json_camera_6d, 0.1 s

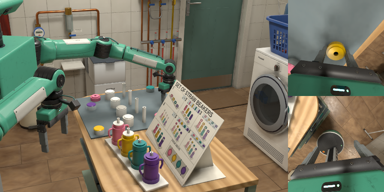R -287 139 1148, -2 91 41, -30 38 -87, 110. L 133 33 1981, -1 91 41, 76 -26 59, 56. Base. Camera 873, 2 -91 -41
{"right": {"position": [-0.287, 0.139, 1.148], "rotation": [0.953, 0.138, -0.270, -0.303, 0.384, -0.872], "gripper": 0.110}, "left": {"position": [0.133, 0.033, 1.981], "rotation": [-0.647, -0.320, 0.692, 0.763, -0.259, 0.593], "gripper": 0.056}, "base": [0.000, 0.000, 0.000]}

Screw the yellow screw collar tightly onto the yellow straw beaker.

{"right": {"position": [-0.287, 0.138, 1.148], "rotation": [0.953, 0.137, -0.270, -0.303, 0.385, -0.872], "gripper": 0.110}, "left": {"position": [0.133, 0.002, 1.966], "rotation": [-0.647, -0.319, 0.693, 0.762, -0.259, 0.593], "gripper": 0.046}, "base": [0.000, 0.000, 0.000]}
